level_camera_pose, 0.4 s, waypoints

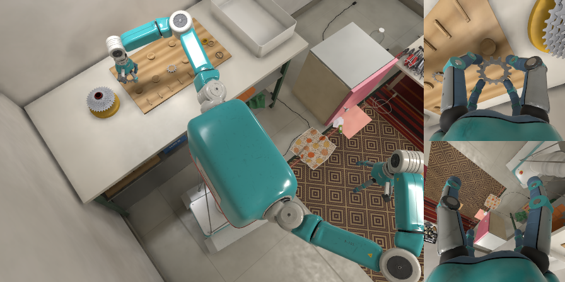R 552 1050 268, 0 100 0, -49 0 87, 126, tips 0 -73 123, 72 0 123, 0 72 123, -72 0 123. L -411 1218 825, 1 100 0, -63 1 -78, 55, tips 0 34 123, 35 0 123, 0 -34 123, -34 0 123. Base. Camera 1332, -1 93 37, 100 1 0
R638762317500600500451500587126t500500500i500500500m500500500r500500500 L397804456501600500437501422055t500500500i500500500m500500500r500500500 B500500500

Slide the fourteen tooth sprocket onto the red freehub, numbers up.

L373802439500600500450500414040t500498499i497500499m500504499r503500499
